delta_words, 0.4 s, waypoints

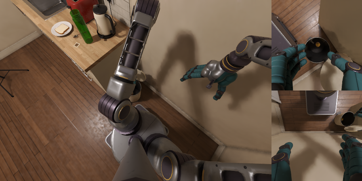R 435 665 289, 0 100 -1, -73 0 68, 202, tips 0 -119 232, 37 116 235, 0 116 235, -37 116 235. L -82 1123 556, -19 98 -3, -20 -1 98, 90, tips 0 60 232, 37 -58 235, 0 -58 235, -37 -57 234. Camera 1698, 0 93 36, 100 0 0

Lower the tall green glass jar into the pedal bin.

R right 0 tipaway 0t500500500i500500500m500500500r500500500 L left 43 up 129 away 4 tipnear 3 ccw 27 open 1t500500500i500499500m500500500r500500500
